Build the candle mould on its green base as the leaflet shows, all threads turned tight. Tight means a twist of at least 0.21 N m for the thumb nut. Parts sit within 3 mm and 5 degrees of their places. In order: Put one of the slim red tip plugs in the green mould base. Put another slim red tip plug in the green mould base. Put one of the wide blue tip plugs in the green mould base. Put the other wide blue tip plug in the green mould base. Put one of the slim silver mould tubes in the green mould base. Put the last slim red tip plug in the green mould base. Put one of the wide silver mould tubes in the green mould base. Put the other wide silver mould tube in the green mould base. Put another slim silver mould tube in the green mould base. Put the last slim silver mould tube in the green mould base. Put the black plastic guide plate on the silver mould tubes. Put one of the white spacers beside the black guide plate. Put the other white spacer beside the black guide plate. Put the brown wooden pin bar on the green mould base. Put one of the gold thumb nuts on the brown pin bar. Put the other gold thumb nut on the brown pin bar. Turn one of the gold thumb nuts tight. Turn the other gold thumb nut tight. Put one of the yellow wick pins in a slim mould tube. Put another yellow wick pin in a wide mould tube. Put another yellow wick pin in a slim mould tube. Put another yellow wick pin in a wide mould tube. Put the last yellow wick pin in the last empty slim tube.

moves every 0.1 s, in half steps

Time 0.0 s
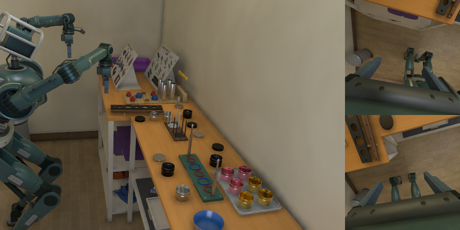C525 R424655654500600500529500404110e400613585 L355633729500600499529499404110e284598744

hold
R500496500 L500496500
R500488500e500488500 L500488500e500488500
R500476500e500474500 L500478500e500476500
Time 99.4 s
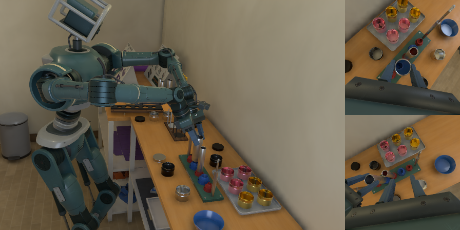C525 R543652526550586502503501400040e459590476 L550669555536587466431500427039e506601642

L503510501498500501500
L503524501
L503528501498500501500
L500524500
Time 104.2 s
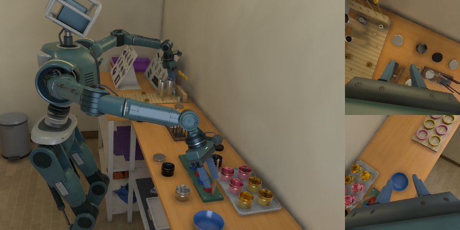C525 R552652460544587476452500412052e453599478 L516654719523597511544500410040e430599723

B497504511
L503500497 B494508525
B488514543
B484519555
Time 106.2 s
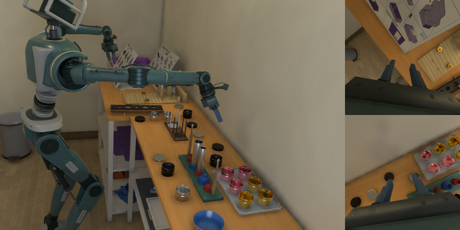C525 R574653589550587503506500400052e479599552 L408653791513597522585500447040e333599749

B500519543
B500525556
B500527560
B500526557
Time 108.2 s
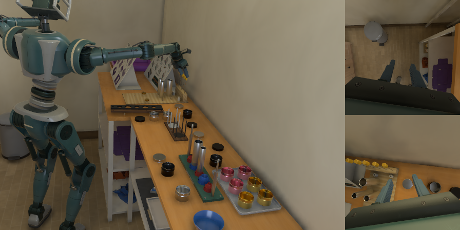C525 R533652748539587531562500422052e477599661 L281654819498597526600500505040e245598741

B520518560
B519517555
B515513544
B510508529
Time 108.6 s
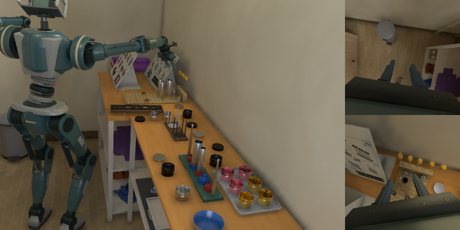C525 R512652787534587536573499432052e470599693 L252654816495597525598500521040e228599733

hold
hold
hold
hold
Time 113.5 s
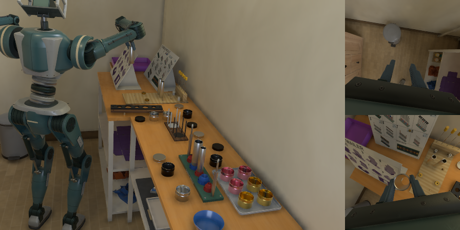C525 R440629793529587541582500442039e459581704 L234653818494597525598500522040e224600730

R407500552
R409500557502496499500
R410500559502496499500
R413498556500496500500
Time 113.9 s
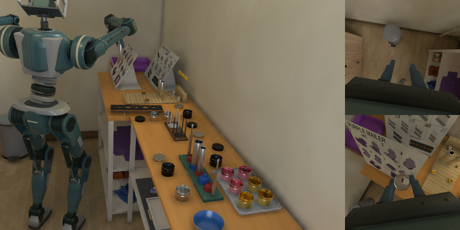C525 R420629805528587542583500445039e444580719 L234653818494597525598500522040e224600730

R423498548500496500500
R441500538
R467498521
hold
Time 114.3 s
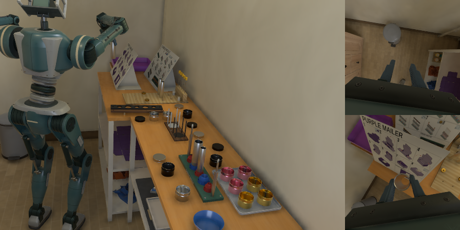C525 R406629814527587542584500446039e432581727 L234653818494597525598500522040e224600730

hold
hold
hold
hold
B498499495
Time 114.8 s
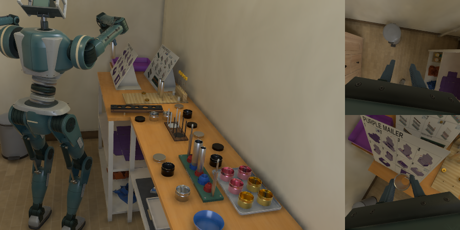C525 R406629814527587542584500446039e432581727 L234653818494597525598500522040e224600730

B492495481
B484491463
B479488449
R503498497 B477487445
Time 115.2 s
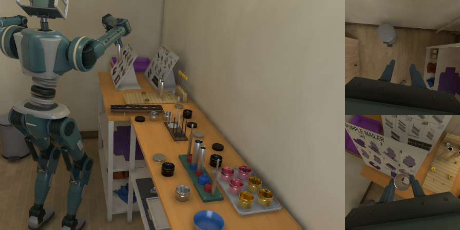C525 R423629800531587539578500438039e440581711 L252653822497597526599500512040e234600735

B480488452
B486491466
B493496484
B496496488
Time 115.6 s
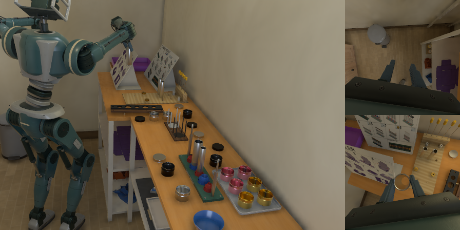C525 R441629782535587536571500430039e448581692 L273653823499597526600500501040e245600739

B494491476
B489484458
B485479447
B485479447
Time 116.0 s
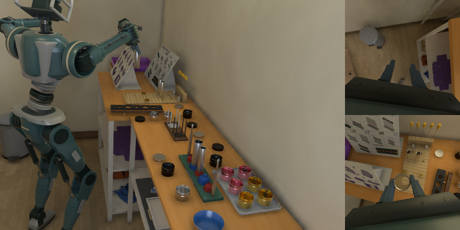C525 R459629764539587531563500422039e455581674 L297653823503597526599500489040e259600743

B487483456
B492489472
B497495487
B499494486
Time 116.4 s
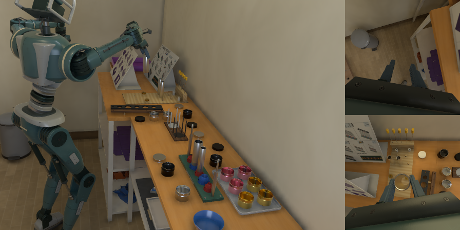C525 R473629746541587528555500417039e461581657 L317653821505597525598500480040e272600745

B497487471
B495479454
B494475446
B494476449
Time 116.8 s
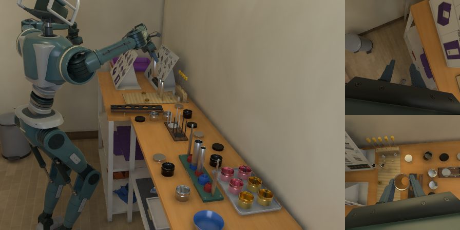C525 R491629725545587522544500410039e468581638 L345653818508597525595500468040e292600748

R497498503500498500500 B495481459
R494498502 B497489477
B499495488
B501492482
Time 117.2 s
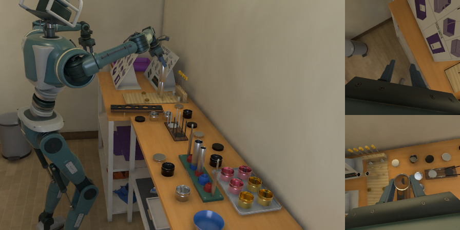C525 R502629707546587519537500407039e472581622 L365653813510597524592500460040e305600748

B503484465
B503476451
B503474446
B502476451
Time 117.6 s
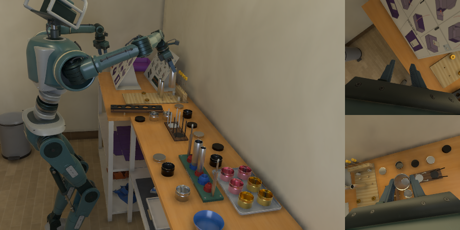C525 R519629681548587512524500403039e477581601 L397653804513597522585500448040e329600748

B502483464
B501492482
B502495488
B504491478
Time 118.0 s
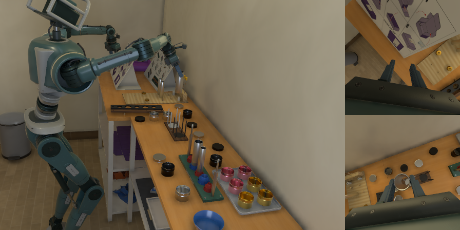C525 R526629666549587508517500401039e479581589 L415653798515597521581500442040e343600746

B507483460
B510477448
B510476445
B509480454
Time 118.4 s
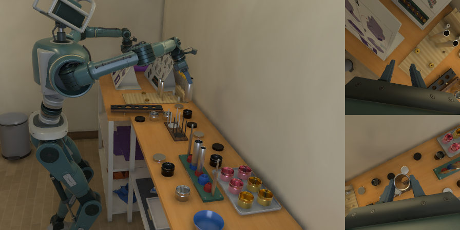C525 R540629637550587501502500400039e482581568 L449653783518597519572500430040e370600743

B506486469
B503494486
B503495486
B508490472
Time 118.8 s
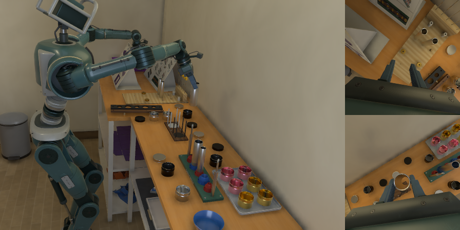C525 R545629622550587498495500400039e482581557 L464654775519597517567500426040e383600740

B513483456
B516479447
B516480448
B512484459
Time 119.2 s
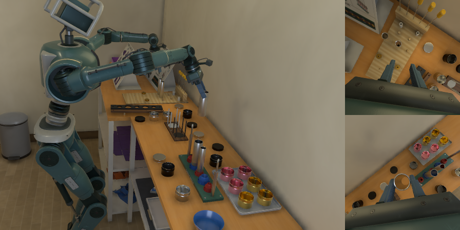C525 R555629591549587491481500402039e483581536 L497653754521597514555500416040e411600732

B507491477
hold
hold
hold
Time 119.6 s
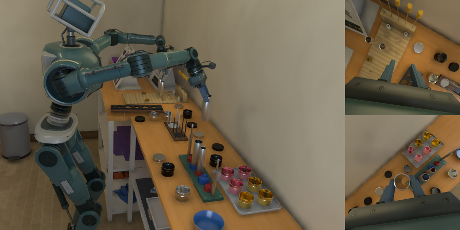C525 R556629583548587488477500403039e482581531 L505653748522597514552500414040e419600729

hold
hold
hold
hold
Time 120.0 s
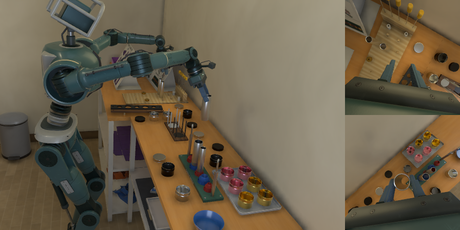C525 R556629583548587488477500403039e482581531 L505653748522597513552500414040e418600729

L499512515
L497528535
L495542550
L495550561
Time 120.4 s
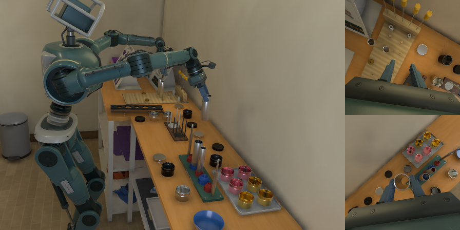C525 R556629583548587488477500403039e482581531 L504659755522597513552500414040e419602729

L497552566500498500500
L496550564
L497542554
L496532539
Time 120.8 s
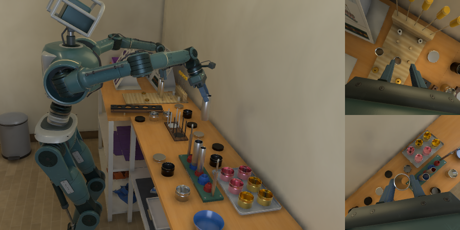C525 R556629583548587488477500403039e482581531 L503670768522597513553500415040e425606727

L499516521
L500504506
L500500500
hold
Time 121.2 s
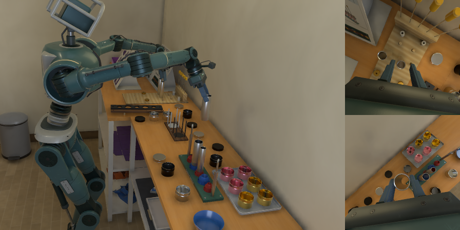C525 R556629583548587488477500403039e482581531 L503672771522597514553500415040e426608727

L498504501
L498518501
L498536501498500501500
L500544500
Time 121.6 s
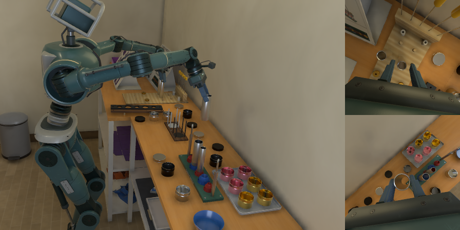C525 R556629583548587488477500403039e482581531 L502676771522597513553500415040e427609727

L499542498
L498524501
hold
hold
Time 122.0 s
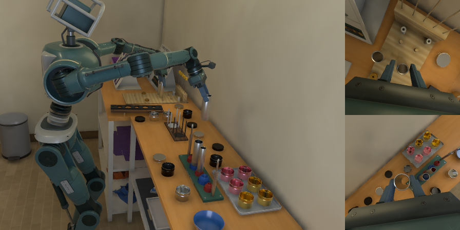C525 R556629583548587488477500403039e482581531 L502682771522597513553500415040e428612726

L500498500500500500460
L500500500
hold
hold
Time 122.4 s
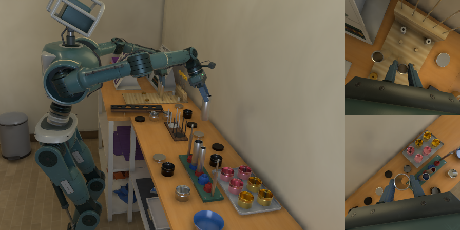C525 R556629583548587488477500403039e482581531 L502682771522597513553500415027e428612726

L500496500
R508498506 L500470500e495482504
R516498510 L500440500e491470503
R511498507 L500416500500502500500e489468504
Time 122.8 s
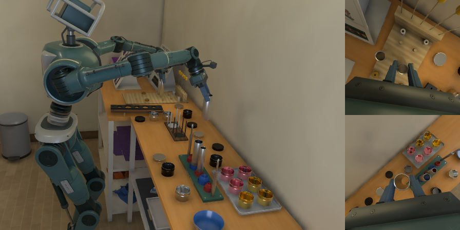C525 R558629584548587488477500403039e483582533 L502675771522597513553500415027e427608727

R503500503499500498500 L500400500500506500500e486468502
L499392498500510500500e489462499
L499394496500514500500
L501396489500518500500
